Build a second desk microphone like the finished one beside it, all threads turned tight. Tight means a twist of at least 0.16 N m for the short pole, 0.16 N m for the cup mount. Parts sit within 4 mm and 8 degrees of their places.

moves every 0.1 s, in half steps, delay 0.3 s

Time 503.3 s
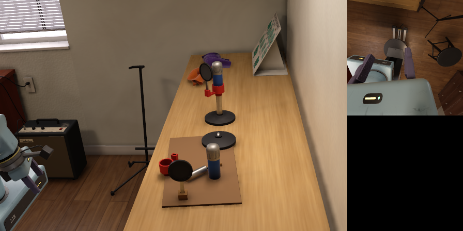C526 R397655470531595509520503402072e341556516

hold
B502500504
B508500515
B516500529
B524500543
B530499555
B535497563
B539495570
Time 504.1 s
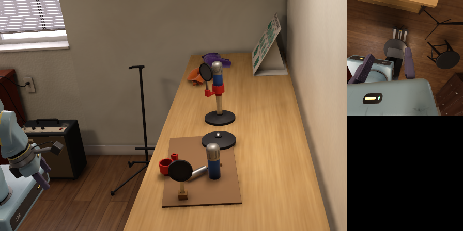C526 R405655475531595511526503403072e345556517

B541493573
B540491574
B537489571
B533488564
B527489553
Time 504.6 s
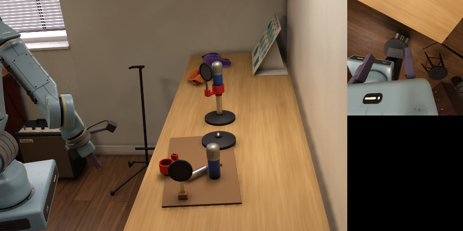C526 R436655497527595518549503413072e366556523

B521490543
B514493529
B507496515
hold
hold
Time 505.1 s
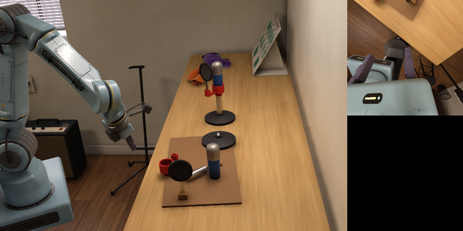C526 R457655517523595523566503425072e384556528

hold
hold
R501500502500500500493
R508506511502500499500
R517512525505498497483
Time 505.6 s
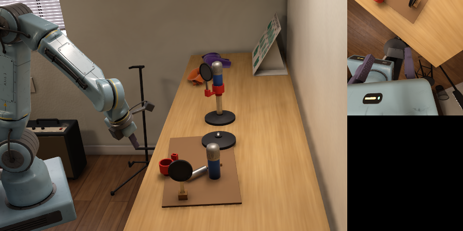C526 R458655518522595524567503426072e386556529

R535522546507498493500
R550532568510496490473
R561540584512496489500
R568542589514494488472
R570542595514494485500
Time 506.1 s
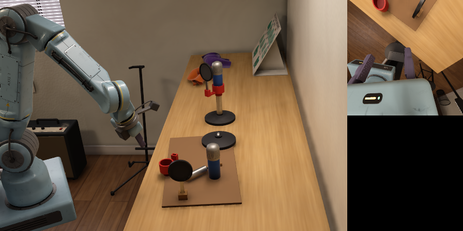C526 R465659528526592529568504427070e393558531

R570542593514496485500
R567542592515496487500
R568542594514494485500
R570542593514494485500
R568542594514496485500
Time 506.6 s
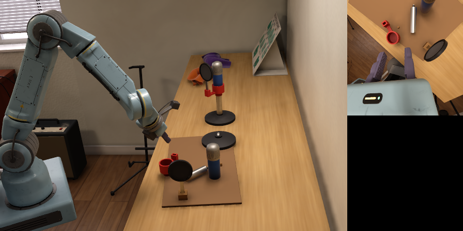C526 R481670550534585540571504430042e408564535

R568542594514496485500
R568542594514496485500
R570542593514496485500
R571542594514496485500
R570540593513496484500
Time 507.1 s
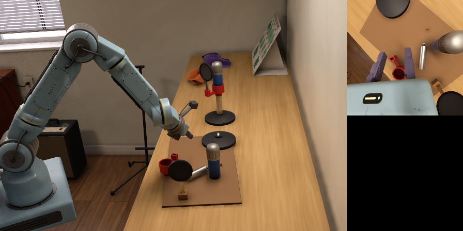C526 R500682575542574552575504434042e427578540

R570540593515496482500
R564538587514496485500
R557534577511498488500
R542524556508498490500
R526514533505498494500
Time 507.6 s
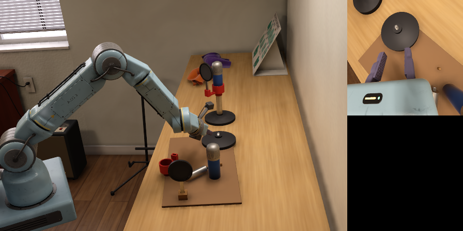C526 R520694602550560563578501437042e445601553

R513504515
R505502507
hold
hold
R505506507500500497500
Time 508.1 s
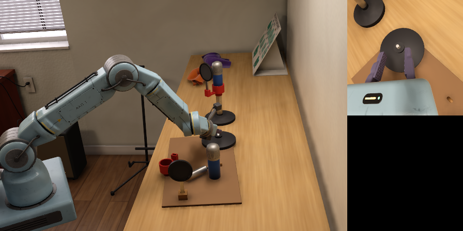C526 R526698611552555566578500438042e448609558

R510514515
R515528521
R515538521
R509534520
R503522515500500500466
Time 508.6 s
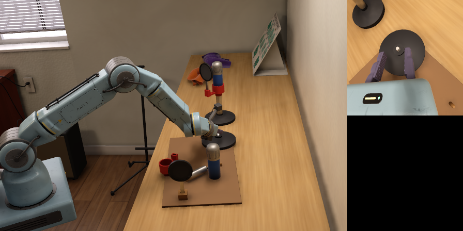C526 R528700613552554566578499438042e449611559

R499512508
hold
hold
hold
hold
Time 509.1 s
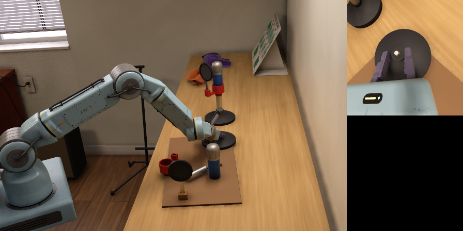C526 R529706617552554566578500438029e451618562

hold
hold
hold
R500498500
R500494500
R500486500
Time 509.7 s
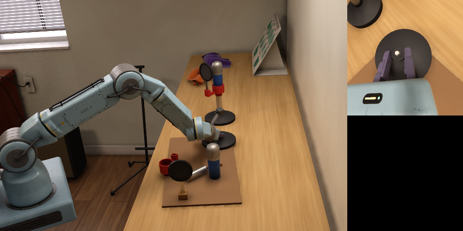C526 R529706617552554566578500438029e451618563

R502478499
R500474500
R500472500
R498480501
R498480497
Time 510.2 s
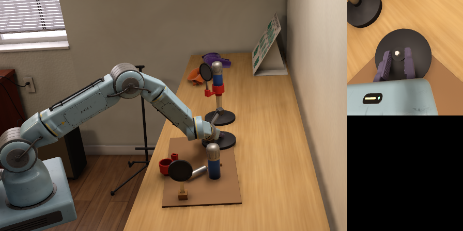C526 R529706617552556565578499438029e451618563

hold
R498484497504500499500
hold
hold
R493490497
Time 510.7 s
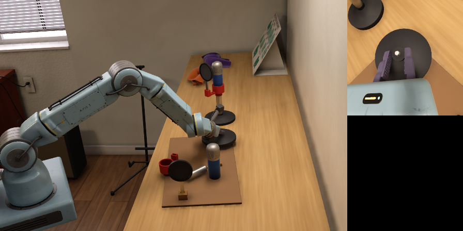C526 R529703617552555565578499438029e450615562

R488490494
R479490491504500499500
R471490486
R459492483
R451492479
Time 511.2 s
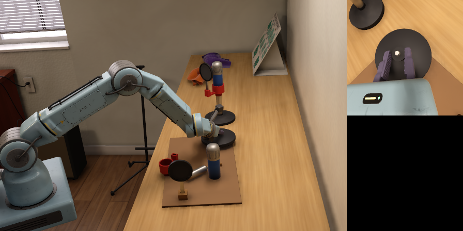C526 R528703616552555565578499438029e450615562

R447492476
R444494473
R449496477
R457498481
R469504487
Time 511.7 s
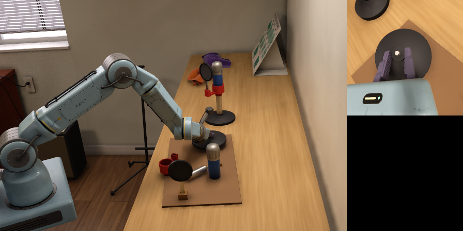C526 R516703611552554566578499438029e445607563

R479508491
R488510494
R493508497
R496504498
R496504498501500502500
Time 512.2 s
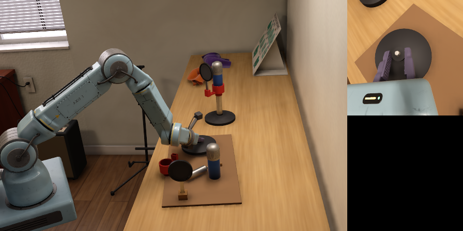C526 R508705608552554566578499438029e444605563

hold
hold
R499512498498500501512
R500512497e505506494
R500510497
R496508498497500502505
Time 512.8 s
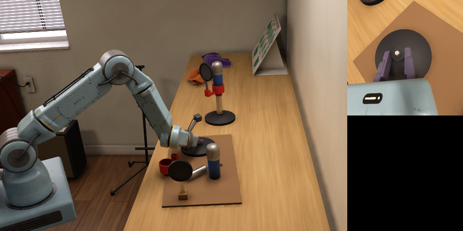C526 R508706607553553566578500438030e445606564

R492492489497500502500
R486472476498500504507
R488446452498506504500
R492434433496512505507
R497428409494520509500
